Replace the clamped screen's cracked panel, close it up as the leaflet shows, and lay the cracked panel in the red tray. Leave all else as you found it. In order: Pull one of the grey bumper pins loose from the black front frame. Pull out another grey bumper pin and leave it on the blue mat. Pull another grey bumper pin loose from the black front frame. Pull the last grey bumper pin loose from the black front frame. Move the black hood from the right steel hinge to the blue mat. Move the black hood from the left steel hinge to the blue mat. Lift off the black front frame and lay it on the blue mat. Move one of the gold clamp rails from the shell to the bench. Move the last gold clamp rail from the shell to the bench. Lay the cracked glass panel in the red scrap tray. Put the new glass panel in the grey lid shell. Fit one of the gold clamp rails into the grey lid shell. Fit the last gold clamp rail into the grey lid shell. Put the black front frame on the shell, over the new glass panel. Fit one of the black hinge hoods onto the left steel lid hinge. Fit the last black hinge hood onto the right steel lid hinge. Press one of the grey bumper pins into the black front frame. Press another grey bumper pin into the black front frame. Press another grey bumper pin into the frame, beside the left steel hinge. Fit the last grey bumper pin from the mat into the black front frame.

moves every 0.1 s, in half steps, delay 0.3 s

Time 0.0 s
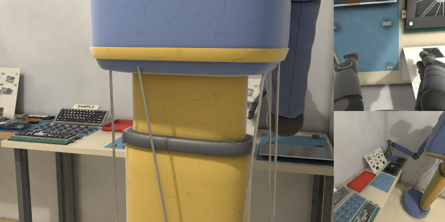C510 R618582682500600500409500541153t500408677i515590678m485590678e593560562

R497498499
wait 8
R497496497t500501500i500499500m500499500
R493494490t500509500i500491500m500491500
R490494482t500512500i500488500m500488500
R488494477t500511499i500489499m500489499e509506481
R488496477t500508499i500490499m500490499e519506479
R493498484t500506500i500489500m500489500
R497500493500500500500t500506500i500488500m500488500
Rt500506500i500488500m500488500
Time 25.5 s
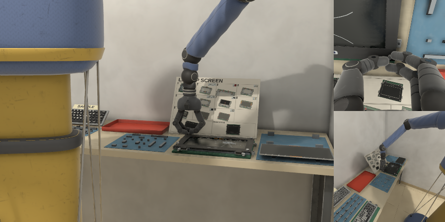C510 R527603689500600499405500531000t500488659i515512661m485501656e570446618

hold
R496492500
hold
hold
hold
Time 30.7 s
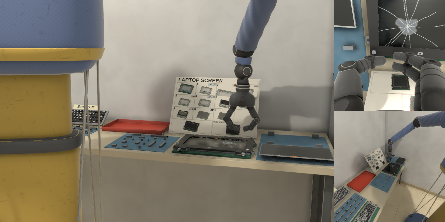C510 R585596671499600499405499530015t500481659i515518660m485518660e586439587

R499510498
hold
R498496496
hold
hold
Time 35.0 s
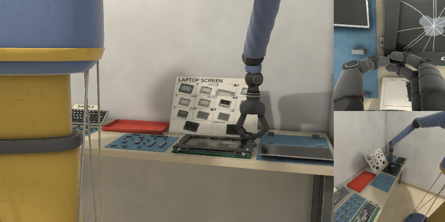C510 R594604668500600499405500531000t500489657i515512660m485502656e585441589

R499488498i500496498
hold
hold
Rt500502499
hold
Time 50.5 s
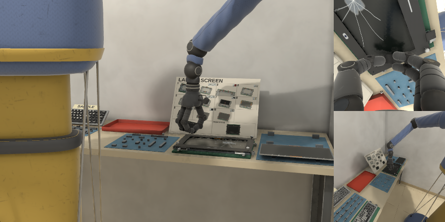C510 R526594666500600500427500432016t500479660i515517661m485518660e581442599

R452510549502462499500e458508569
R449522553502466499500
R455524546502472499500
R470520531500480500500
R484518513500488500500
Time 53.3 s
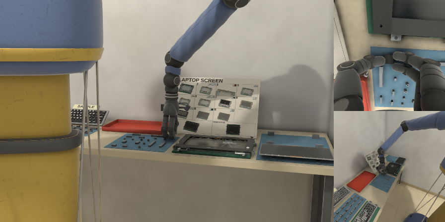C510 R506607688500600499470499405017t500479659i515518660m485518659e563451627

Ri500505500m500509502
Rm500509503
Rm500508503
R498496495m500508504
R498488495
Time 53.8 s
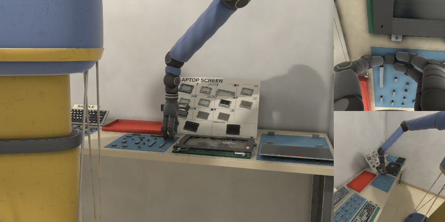C510 R506607689500600499470499405028t500474659i515525661m485522658e562451628

R498480495502498499500t500501500i500499500
R500478491502494499500m500502502
R502480484500488500500m500496499
R502478475500478500500m500495498e510484489
R505476465500470500500
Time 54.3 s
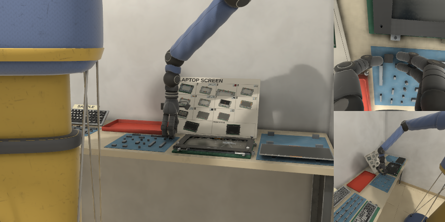C510 R506606688500600500470500405032t500473659i515525661m485529662e563450627

R507472460500466500500m500498499
R507474456500464500500
R508474453500462500500
R507476451500462500500
R506480454500464500500
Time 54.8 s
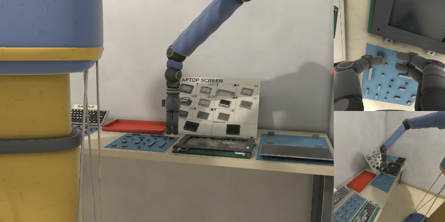C510 R508600681500600500494500400028t500474659i515525660m485525660e568446622

R506486454500462500500
R507492456499462498500e513492479
R506494458499464498500e512490482
R505494456498464501500
R507496451498464501500
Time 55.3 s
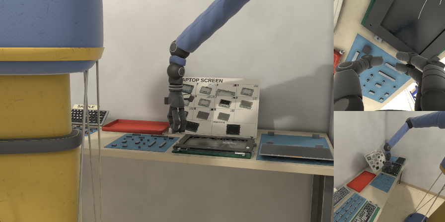C510 R510595669500600500528500404028t500474659i515525660m485525660e574442613

R507498451500464500500
R509498450500462500500e522508455
R507498451500462500500e520510456
R509498450500464500500
R507496451500464500500
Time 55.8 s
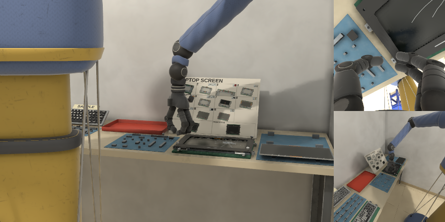C510 R512595658500600500555500417028t500474659i515525660m485525660e578441606

R507496451500464500500
R507498451500464500500
R507498451500464500500
R506498458500466500500
R505498465500470500500
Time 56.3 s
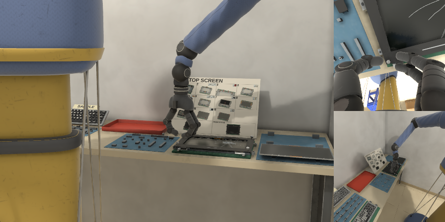C510 R515595645500600500582500443028t500474659i515525660m485525660e582441595

R502502471500476500500
R501506473500482500500
R501512482500488500500
R500514491e500510496
Re503508492
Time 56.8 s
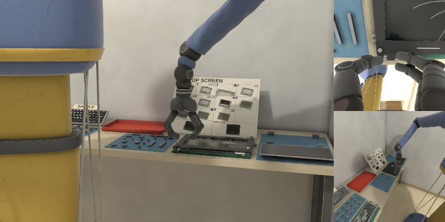C510 R516595636500600500594500465028t500474659i515525660m485525660e585441588

R499502498
hold
hold
R498504496
R499514498
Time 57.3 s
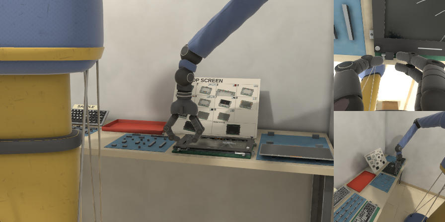C510 R517598634500600500595500470028t500474659i515525660m485525660e585442587

R499518498
R497518499
R497514497
R498508496
R499502498
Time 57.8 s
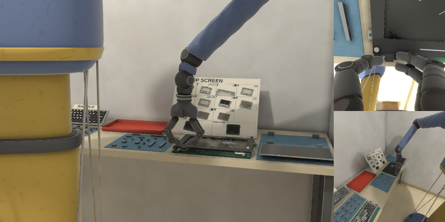C510 R517601634500600499595500470028t500474659i515525660m485525660e585443588

hold
Ri500501500
Rt500503500i500496500m500496500
Rt500504500m500495500
Rt500504500i500496501m500495500
Rt500504500i500496501m500495500
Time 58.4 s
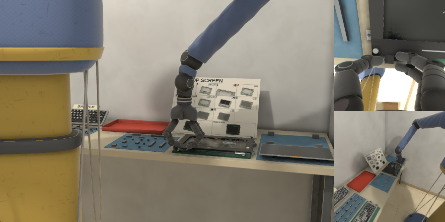C510 R517604634500600500595500470028t500474659i515524660m485525660e584444589

Ri500496501m500495500
Rt500503500i500499501m500495500
Rt500499500m500499500
Rt500502498i500498499m500498498
R497498497
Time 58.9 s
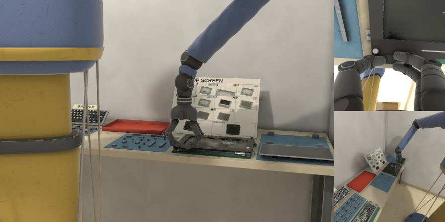C510 R517604634500600500595500470017t500479659i515519660m485519660e584444589

R497490497t500503498i500497499m500496498
R497480497i500496499
R496474500500502500500t500504498
R494474501500506500500t500505498
R488478503500514500500i500496498m500495498
R485482505500522500500t500506497
R478484505500530500500
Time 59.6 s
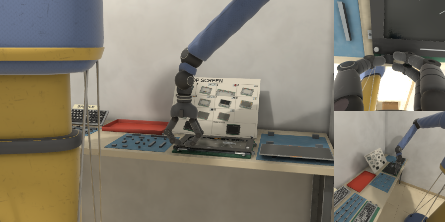C510 R517601634500600500595500469016t500479659i515518660m485518660e585443588

R475484507500536500500
R471482508500538500500
R471482508500538500500
R470486506499538498500e493500525
R470490506497538499500e489504529
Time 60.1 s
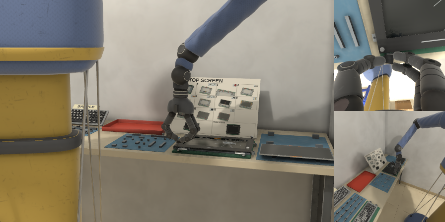C510 R512596636499600500586500449016t500479659i515518660m485517660e585443589

R471492508498538501500e491504524
R471496508500538500500e492506521
R469496509500538500500e489508524
R468496507500538500500e487508525
R468498507500536500500e487508525
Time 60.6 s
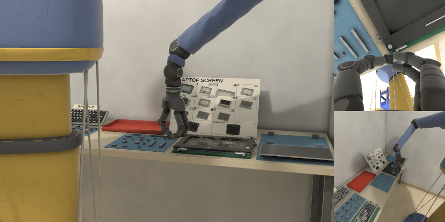C510 R505594638500600499564500423016t500479659i515518660m485517660e582444595

R468500507500538500500t500507496i500495498
R471500508500538500500
R473502508500538500500
R471504508500536500500
R469508509500538500500
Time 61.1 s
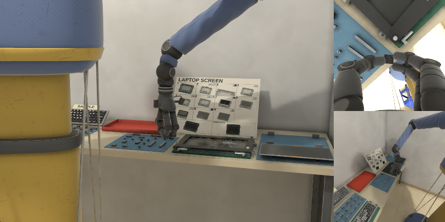C510 R497594641499600500534500406016t500479659i515518660m485517660e579446602

R471510508499538498500
R470512506500538500500
R472512506500536500500e484512524
R474512505500534500500e484510524
R478510505500530500500
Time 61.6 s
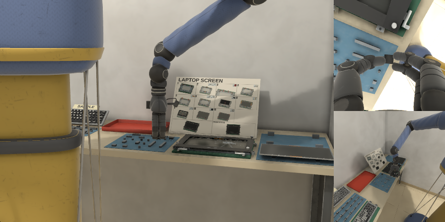C510 R490596643500600499500499400016t500479659i515518660m485517660e574450610

R486508502500522500500
R491510500502512499500
R496512500
R497508499
hold
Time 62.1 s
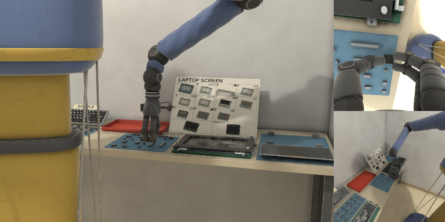C510 R485600645499600499472499404016t500479659i515518660m485517660e570454615

hold
hold
hold
R498498496
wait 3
R501506497
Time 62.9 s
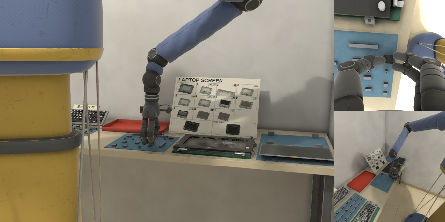C510 R484602645500600500470500405016t500479659i515517660m485517660e570455616

R501514497
R499520498
R497518499
R499512498
R498506496500500500500
R497504497
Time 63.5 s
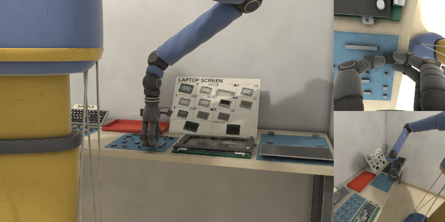C510 R485605645500600500470500405016t500479659i515517660m485517660e569456616

R497504497
Rt500506497i500496499m500496499
Rt500504498i500498499m500498500
hold
hold
Rt500502499i500499500m500499500
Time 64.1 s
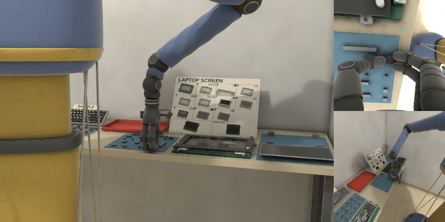C510 R485607645500600500470500405016t500480658i515518660m485518660e569458617

Rt500500501i500499500m500499500
Rt500498500i500502500m500502500
Rt500497500i500503500m500503500
Rt500496500i500505501m500505501
Rt500495500i500507500m500507500
Rt500497500i500505500m500505500
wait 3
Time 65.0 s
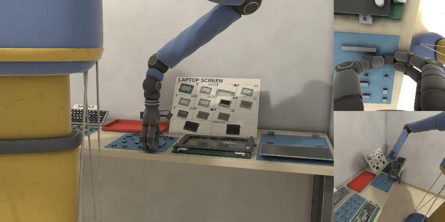C510 R485608645500600500470500405025t500475658i515522660m485522660e569458617

R499492498
R499484498
R507476497t500492501i500508500m500508500
R521472493t500491501
R544466490i500507500m500507500
R565458485t500497500e543456438
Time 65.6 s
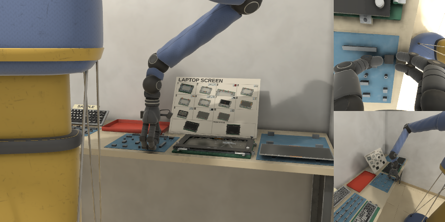C510 R485607645500600500470500405029t500474658i515525660m485525660e569457616

R581458480e550454419
R591464478e550458409
R601478476
R603488477
R605496476
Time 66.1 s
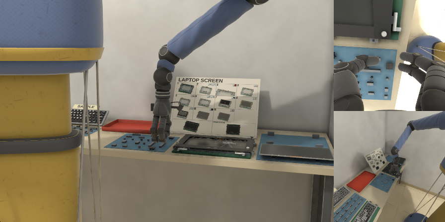C510 R498598642499600500470500405047t500465659i515534660m485533660e578449603

R605496476
R601496478
R595498478
R581500480
R561506484
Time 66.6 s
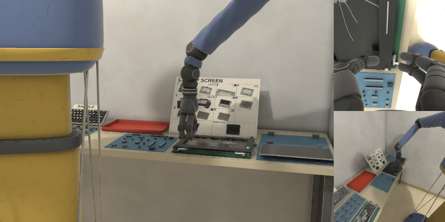C510 R525595636499600500470499405047t500464659i515534660m485534660e588441579

R537512490
R517516495
R504512498
hold
hold
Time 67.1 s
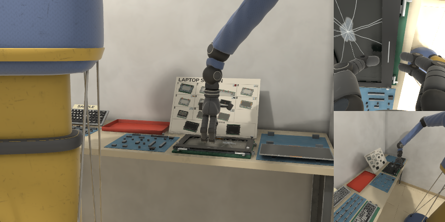C510 R544596632499600500470499405047t500464659i515534660m485534660e591437567

hold
R498506496
R499516498
R499522498
R497520499
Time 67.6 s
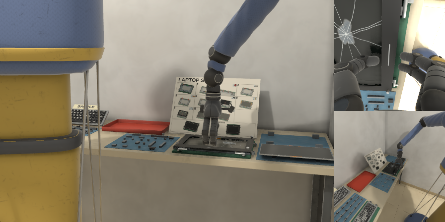C510 R545599632500600500470500405047t500464659i515534660m485534660e591438568

R499514498
R499508498
hold
hold
hold
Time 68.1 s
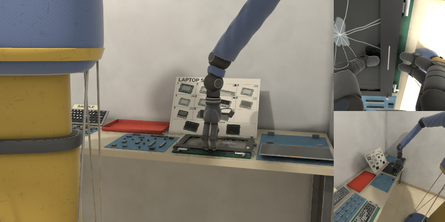C510 R545604632500600499470499405047t500464659i515534660m485534660e590440571

R497498499t500501500
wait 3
R497498499
hold
hold
Rt500499500
hold
Rt500506500i500495500m500495500
hold
Rt500506500i500495500m500495500
Rt500499500i500495500m500495500
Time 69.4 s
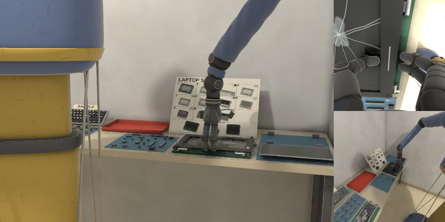C510 R545605632500600500470500405046t500465658i515534660m485534660e590440571

Ri500495500m500495500
Rt500499500i500501500m500500499
Rt500503499i500500499m500499499
Rm500500499
Rt500504499i500497499m500498499
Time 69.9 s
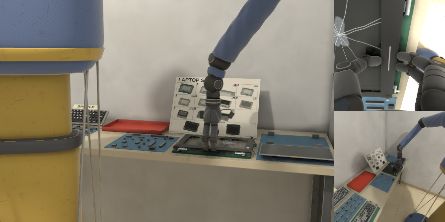C510 R545605632500600500470500405035t500469658i515527660m485527660e590440571

R498496496m500497500
hold
R497494497
R497494499
R497494499i500499500
R499492498t500504499i500498500m500498499
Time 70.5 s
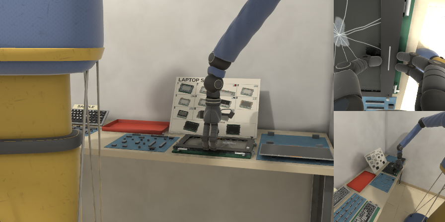C510 R545604632500600500470500405034t500470658i515526659m485526660e590440571

R499490498
R499488498m500497499
R497488499
R497490499
R499490498
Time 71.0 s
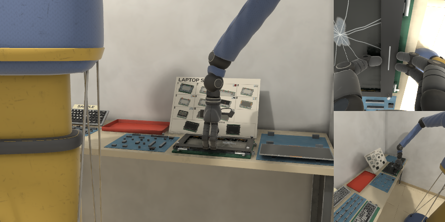C510 R545603632500600500470499405033t500471659i515526660m485526660e590439570

hold
hold
hold
hold
R499484498
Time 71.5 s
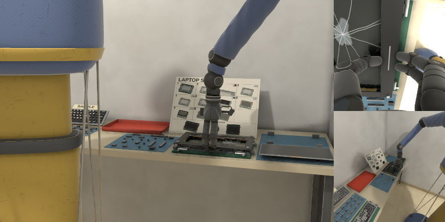C510 R545602632500600500470500405033t500471659i515526660m485526660e590439569

R503474497
R516468493
R536470487
R566478480
R589488474
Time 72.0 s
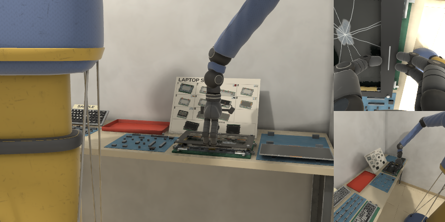C510 R545599632500600500470500405033t500471659i515526660m485526660e591438568

R605494470e504484444
R611496469e502488445
R613496468
R613496468
R613496468
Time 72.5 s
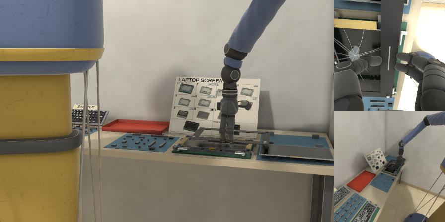C510 R564595627499600499470499405033t500471659i515526660m485526660e593433555

R611496469
R611496469e502498484
R612496471e500504491
R613496484
R606496504
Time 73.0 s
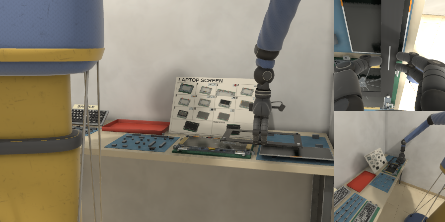C510 R591595620499600499470499405033t500471659i515526660m485526660e593429545

R591496539
R573496568
R554496594
R540498607
R531498611
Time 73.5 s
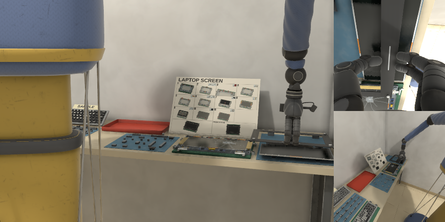C510 R620595617499600500470499405033t500471659i515526660m485526660e593430547

R527500602
R521508583e475538603
R514516557e477536587
R507518532e481528561
R501518508
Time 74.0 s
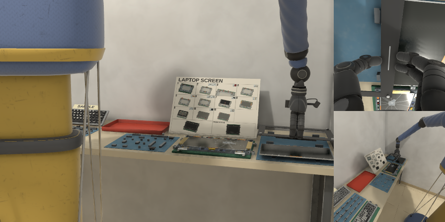C510 R634596645499600499470499405033t500471659i515526660m485526660e590439571

R497508499
hold
hold
hold
hold
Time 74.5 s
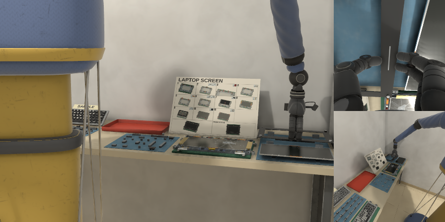C510 R636601653499600499470499405033t500471659i515526660m485526660e587443582

hold
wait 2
R499500498
R499506498
R498510496
R499508498
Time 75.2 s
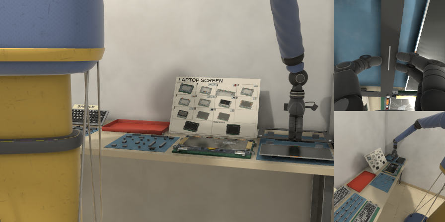C510 R636601654500600500470499405033t500471659i515526660m485526660e587443582

R497506499
R497502497
R498502496
R498502496t500504498i500499501m500498500
hold
